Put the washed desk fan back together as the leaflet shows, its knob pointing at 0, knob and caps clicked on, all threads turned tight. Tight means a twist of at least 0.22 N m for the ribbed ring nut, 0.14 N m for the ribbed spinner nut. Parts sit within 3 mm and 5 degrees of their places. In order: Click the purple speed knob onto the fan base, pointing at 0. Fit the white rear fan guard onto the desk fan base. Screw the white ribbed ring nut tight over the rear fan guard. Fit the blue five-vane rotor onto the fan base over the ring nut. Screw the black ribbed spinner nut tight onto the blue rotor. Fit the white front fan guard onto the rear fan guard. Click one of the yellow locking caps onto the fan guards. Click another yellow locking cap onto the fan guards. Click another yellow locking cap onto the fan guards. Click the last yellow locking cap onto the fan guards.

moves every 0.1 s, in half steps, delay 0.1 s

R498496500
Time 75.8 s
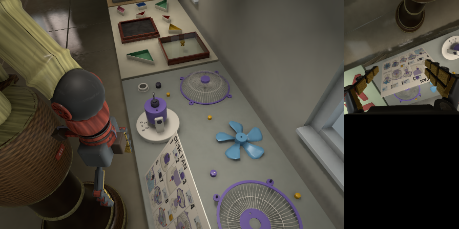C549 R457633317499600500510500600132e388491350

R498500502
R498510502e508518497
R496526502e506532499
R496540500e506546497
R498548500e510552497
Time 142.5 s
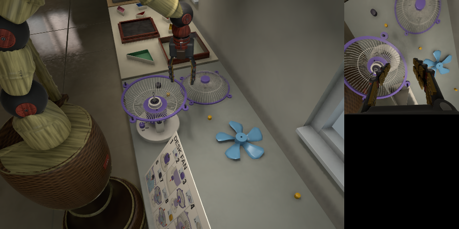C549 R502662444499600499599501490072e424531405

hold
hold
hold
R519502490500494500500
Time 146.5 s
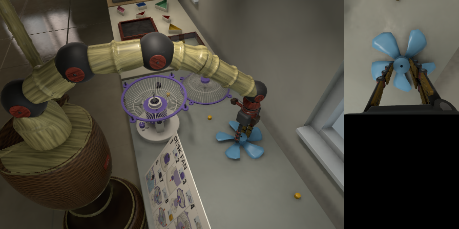C549 R568720408499600500577500564049e480595396

R476386504
R461370510500502500500
R447368513498504502500
R441370514
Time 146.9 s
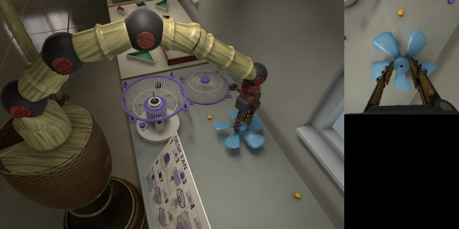C549 R563698409501600500577499563049e473578395

R441370514500504502500
R441370514
R437372514500504504500
R431382517500504504500
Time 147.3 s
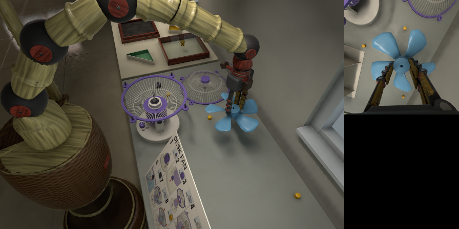C549 R552673412501600500579499562049e460557396

R421402519500504502500
R398436526500506502500
R378466532500508502500
R365486535500508502500
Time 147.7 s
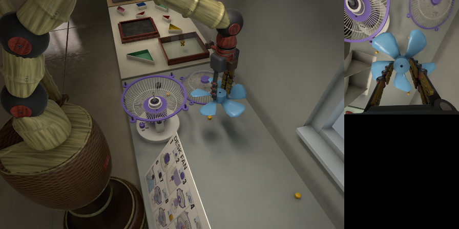C549 R538657416500600500581500559049e444541396

R365492535500508502500
R363496535500508502500
R365496535500508504500
R363496535500506504500
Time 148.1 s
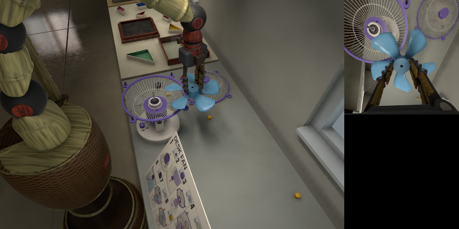C549 R508656425501600500584500554049e426530397

R365496535500506502500
R366498533500508502500
R376498530500508502500
R402502523
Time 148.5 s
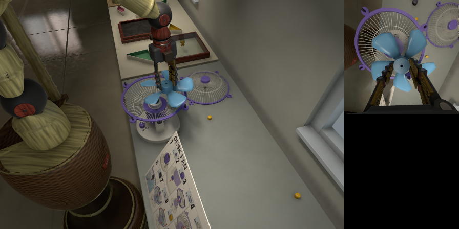C549 R482656432501600499587500550049e408523396

R433506516502504502500
R467504509
hold
R498496498500500502500
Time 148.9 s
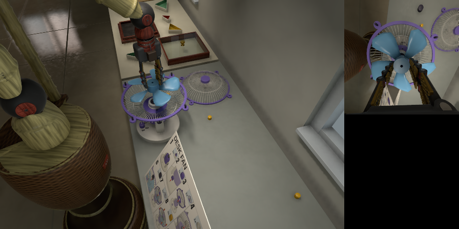C549 R470657435500600500588500548049e400521395

hold
R496496498
hold
hold
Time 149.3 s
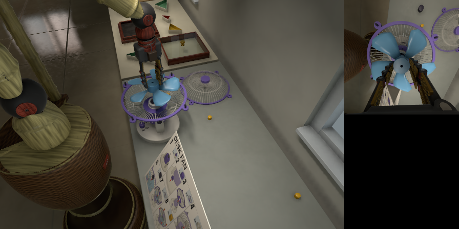C549 R470657435499600500588501548049e400521395

R496496498
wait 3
R498510496
R497522494
R495520494
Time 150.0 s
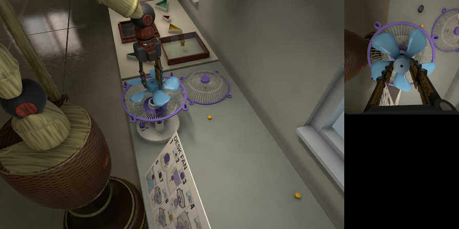C549 R470658435499600500588501548049e400521395

R498506498
hold
hold
hold
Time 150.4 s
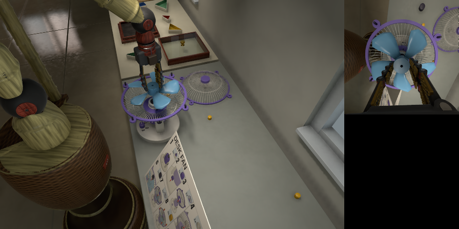C549 R470661435499600500588501548049e402522396

hold
R500496498
hold
R500496496
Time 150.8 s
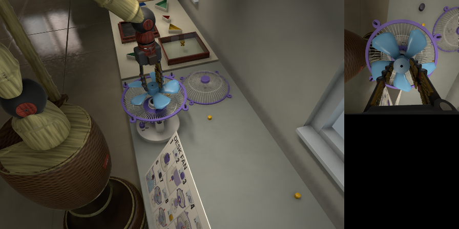C549 R470661435499600500588501548049e402522396

hold
hold
hold
R498500498
R496504498
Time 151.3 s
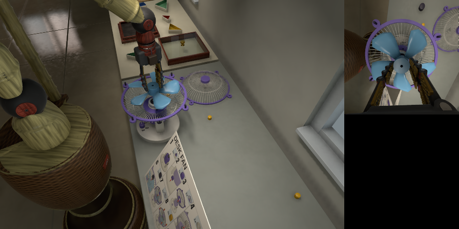C549 R470661434499600500588501548049e402522396

R496508498
R498506498
R498502498
hold
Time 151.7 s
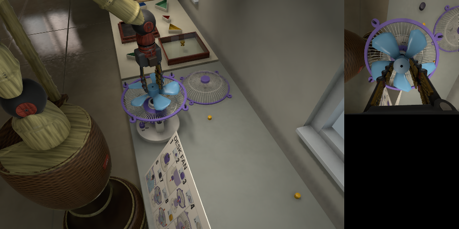C549 R470663435499600500588501548049e403522396

hold
R498512498
R498528498
R498542498
R498542500
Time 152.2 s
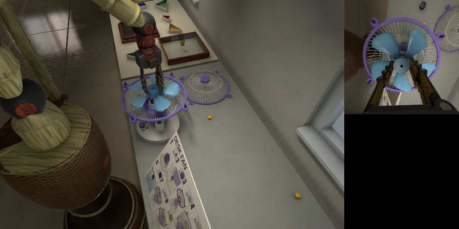C549 R470666434499600500588501548049e405523397

R498534498
R498524498
R498510498
hold
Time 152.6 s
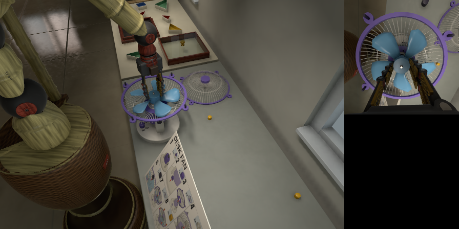C549 R470673435499600500588501548049e409526400

hold
R498498498500500500515
hold
hold
hold
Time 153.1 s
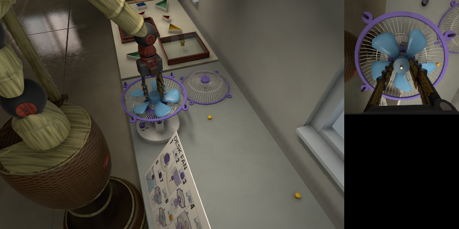C549 R470674435499600500588501548049e409526400

hold
hold
R498486498
R498466498
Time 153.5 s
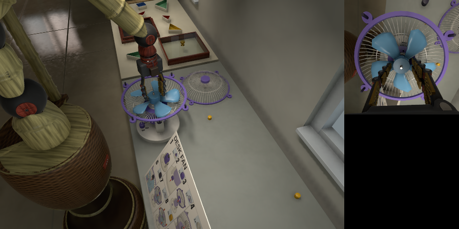C549 R470674435499600500588501548064e409526400

R497448508500492500500
R496436522500478500500
R495446549500458500500
R495464579500436500500
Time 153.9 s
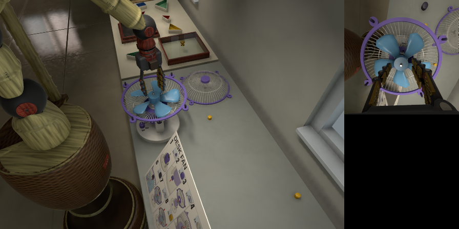C549 R470666437499600500585501553064e405524398

R493490601500418500490
R495502613500408500500
R493510615500404502500
R491512615502404502500
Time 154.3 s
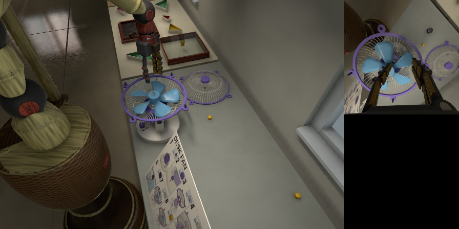C549 R469662452500600499554501584064e406525406

R491516613502404502500
R491516615504404500500
R492532609502410500500
R493556599502418500500
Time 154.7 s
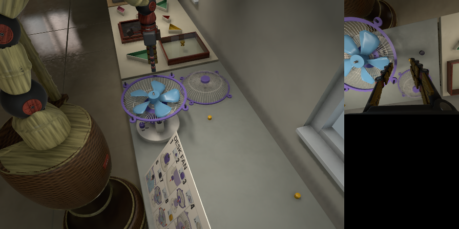C549 R468665476499600498490502600054e411531420

R494586583502430500500
R495604573504440500500
R494614563504444500500
R496614561502446500500
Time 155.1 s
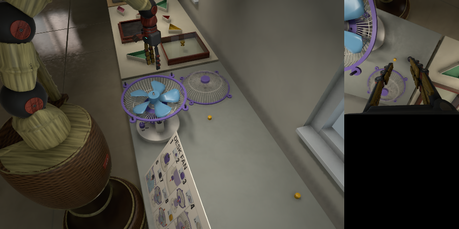C549 R468681497499600498437501577054e418543435

R495612557502450500500
R495610553504456500500
R496594539504466500500
R498572522504480500500
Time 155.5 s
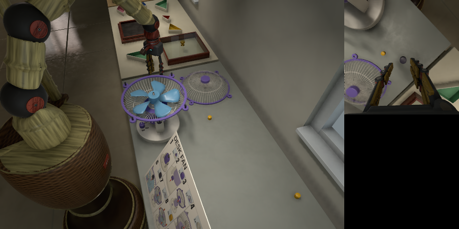C549 R467704509499600498414500551054e423559450

R499542508502490498500
hold
R498500498
hold
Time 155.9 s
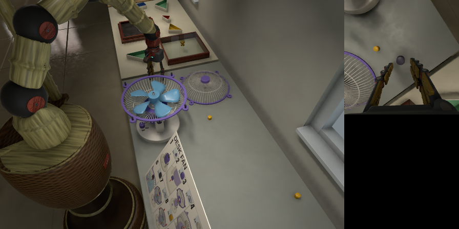C549 R467714512499600498409500542054e425567454

hold
R502510498
R504522496
R503538492
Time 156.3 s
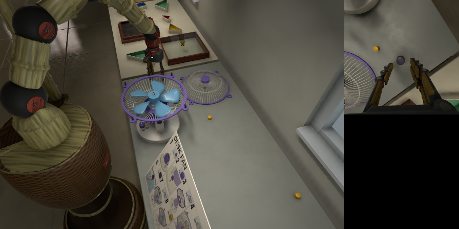C549 R467715512500600499409500542054e426568455

R501542494502500500464
R499540494
R498530496
R498516496
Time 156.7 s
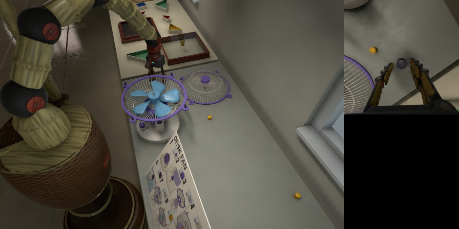C549 R468724511499600499409500542054e428573456

R498502498
hold
hold
hold
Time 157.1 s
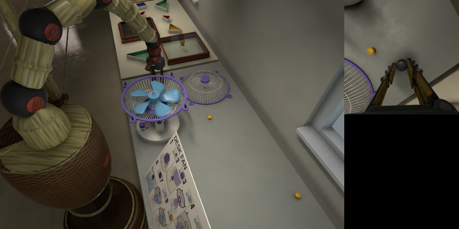C549 R468726511500600499409500542032e428575457

R498478498
R498454496
R499418490500492500500
R498398476498484500500
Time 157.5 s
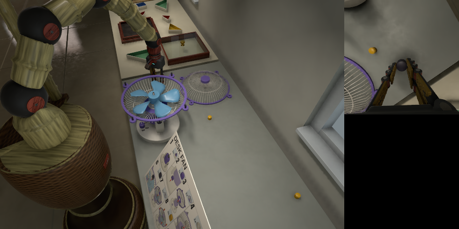C549 R468722511500600500409500542031e427572456

R500382462500470500500
R499380446498458500500
R500380440498450500500
R500380436498448502500
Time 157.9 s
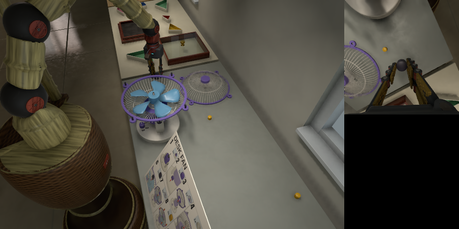C549 R468701505500600500403500524031e423556446

R502380436498448502500
R502382434498446500500
R501392426498440500500
R500406416496432500500
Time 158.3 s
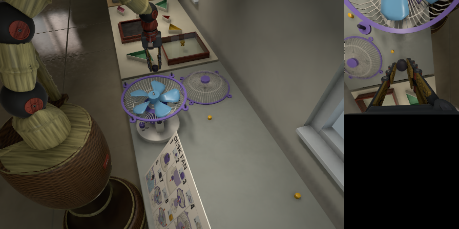C549 R468678492500600501401500488031e416539431

R501432401496420500500
R502458391498410500500
R503476383498406500500
R503480383498406500500
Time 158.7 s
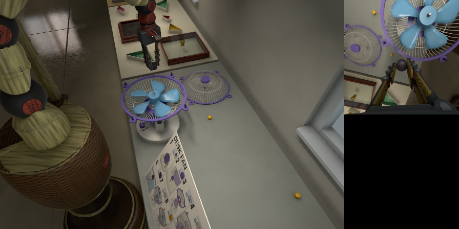C549 R469664474500600500420500439031e410529415

R501480383496404500500
R501482385498406500500
R502488391498412500500
R501496403498420500500
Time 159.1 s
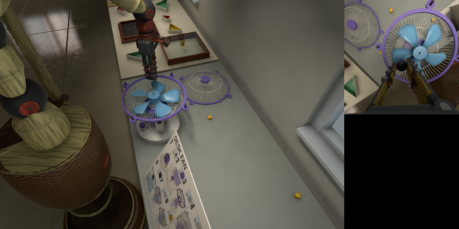C549 R469661451499600500474500403031e404524402

R501502426496438498500
R501504450498458498500
R500502474498478500500
R497498490
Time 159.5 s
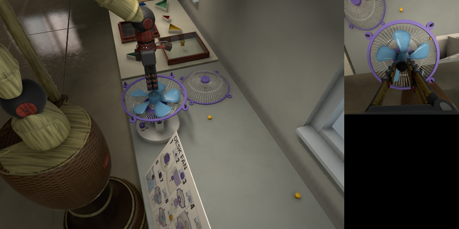C549 R470661436500600500518500402031e402522396

hold
hold
hold
R498512498500498500500
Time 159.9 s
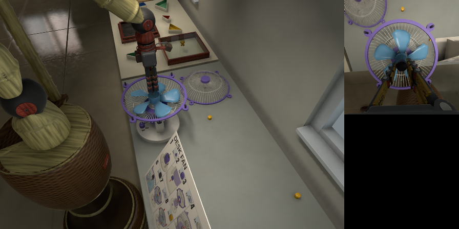C549 R470661435499600499521500402031e402522396

R498524500500494500500
R498522500
hold
hold
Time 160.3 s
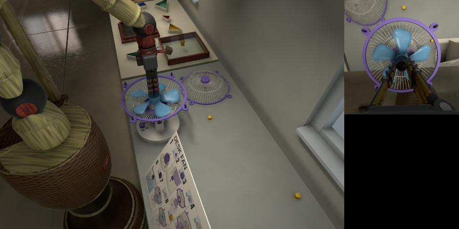C549 R470665435499600499524499403031e404523397

R496496498
hold
hold
R498500498
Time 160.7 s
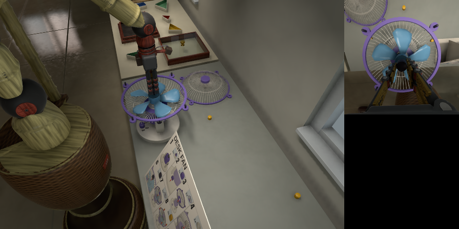C549 R469665435499600499524500403031e404523397

R498504498
R498508498
R498506498
hold
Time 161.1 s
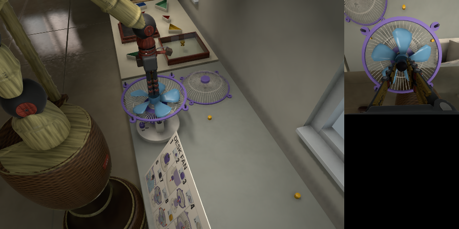C549 R470667435499600499524499403031e405524398

hold
R498498498
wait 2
R498502498
R498506498500504500500
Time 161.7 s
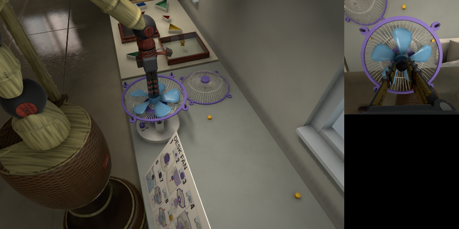C549 R470667435499600499524500403031e405524398

R498504498500524500500
R498500500500552498500
R498498500500586498500
R498498500500612498500
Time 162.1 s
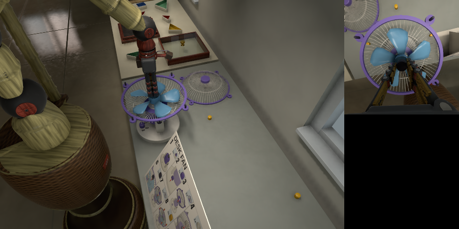C549 R469668435499600499500499400031e406524398

R498498500500626500500e509498505
R496498500500628500500
R496498500500628500500
R496498500500628500500
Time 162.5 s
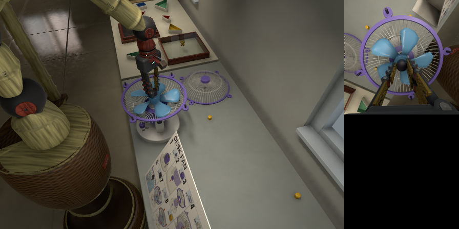C549 R470668435499600499432499426031e406524399

R496498500500628500500
R496498500500630500500
R496498500500630500500
R496498500500628500500
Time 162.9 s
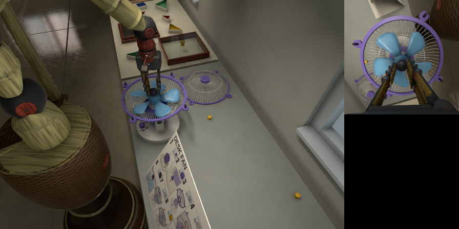C549 R470668435499600499402499518031e406524399

R496498500502628500500
R494498501502628498500
R494498501500630498500
R494498501500630500500
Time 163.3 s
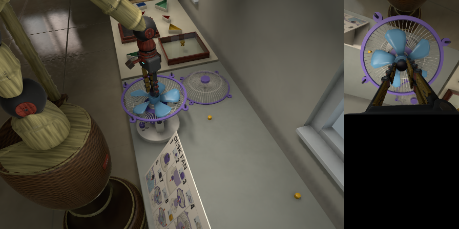C549 R470668435500600499451500587031e406524399

R496498500502628500500
R496498500502628500500
R496498502502628500500
R496498502502630500500
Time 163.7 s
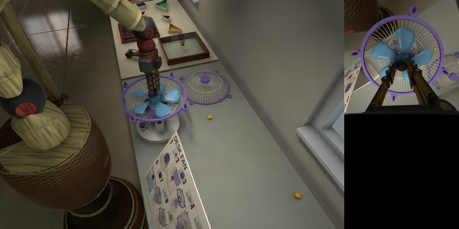C549 R470668435499600499538501593031e406524399

R496498502502630500500
R496498502502628500500
R496498502502628500500
R496498502500628498500
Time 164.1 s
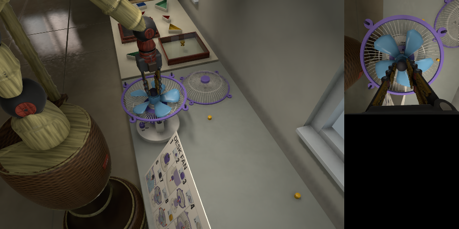C549 R470669435499600499596501529031e406524399

R496498502500630498500
R496498502502624498500
R498498502502604498500
R498498502502578498500
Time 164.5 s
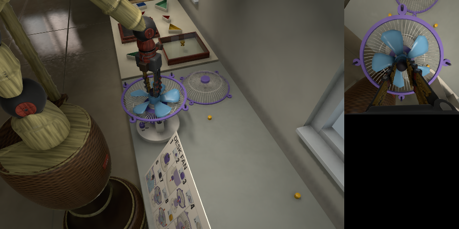C549 R469669435499600499584500446031e406524399

R498498500500544500500
hold
hold
hold
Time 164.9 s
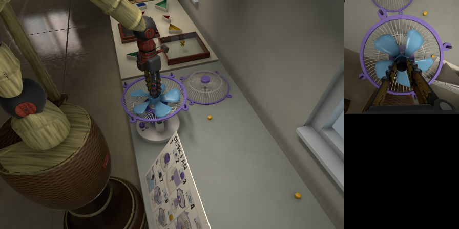C549 R469669435499600499566500425031e406524399

R498498500502500498513
hold
hold
R498498500500498500500
hold
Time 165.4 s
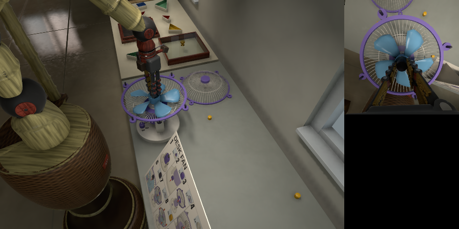C549 R469669435499600500566500425033e406524399

hold
R498494496500486500500
R498494498500464500500
R498494498500432500500
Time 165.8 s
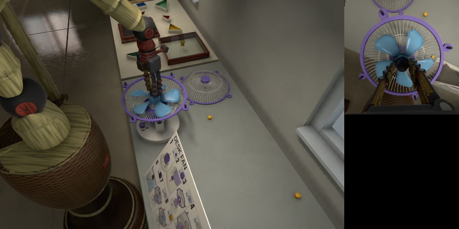C549 R469669435499600499567500426044e406524399

R498496498500400500500
R498496498500380500500
R498496498502372500500
R498496498502372500500
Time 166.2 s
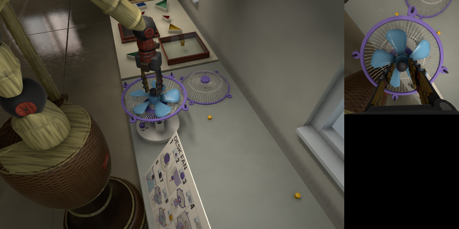C549 R470668435499600499598501481044e406524399

R498498498500372500500
R498498498500372500500
R498498498500372500500
R498496498500372500500
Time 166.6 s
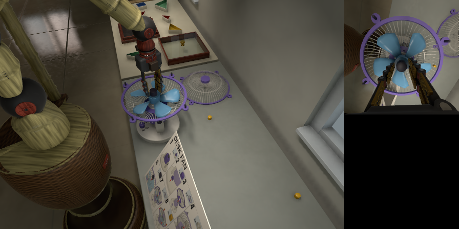C549 R469669435499600500576501565044e406524399

R498496498500372500500
R498496498500372500500
R498496498500372500500
R498498498500372500500
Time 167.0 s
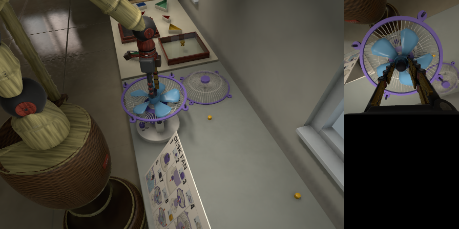C549 R470668435499600500498500600044e406524398

R498498498500372500500
R498496498500372500500
R498496498500372500500
R498496498500372500500
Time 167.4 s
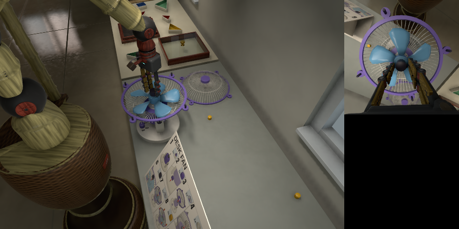C549 R469669435499600500421500561044e406524398

R498498496500372500500
R498496498500372500500
R498496498500372500500
R498496498500372500500
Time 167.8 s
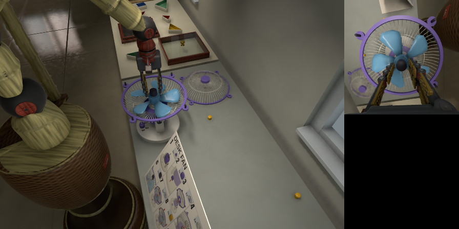C549 R470669435499600500401499488044e406524399

R496498498500372500500
R498498498500372500500
R498496498500372500500
R498496498502384500500
